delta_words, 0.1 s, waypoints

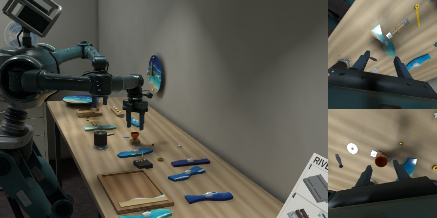R -118 581 1907, 1 100 0, 82 0 -57, 60. L -307 531 2108, -1 100 -1, 54 1 84, 68. Base. Camera 667, 1 25 97, 100 -2 0

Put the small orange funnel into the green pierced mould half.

R left 1 down 5 away 1 tipaway 0 L right 0 cw 1 B500500500
